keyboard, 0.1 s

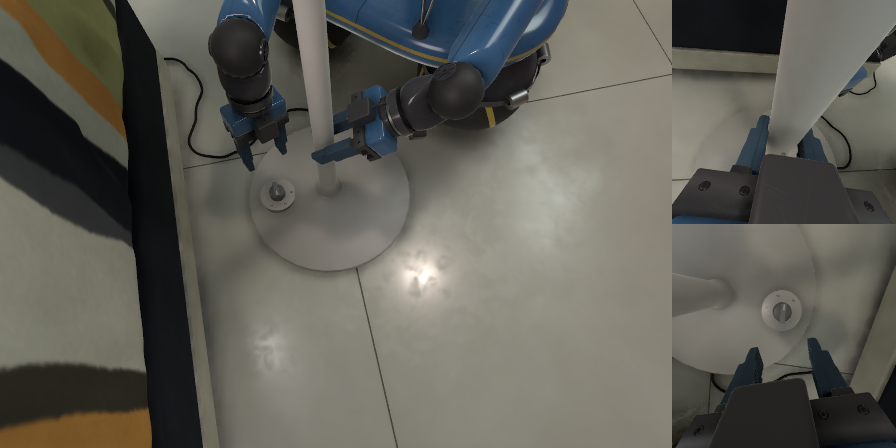R -150 676 392, -2 99 -16, -82 -11 -56, 56. L -41 606 367, -84 54 -3, -3 -1 100, 37. Camera 806, -3 94 35, 100 3 0

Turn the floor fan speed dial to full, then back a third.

R> a1 r19 w13 k3 z38 L> r1 s6 x10
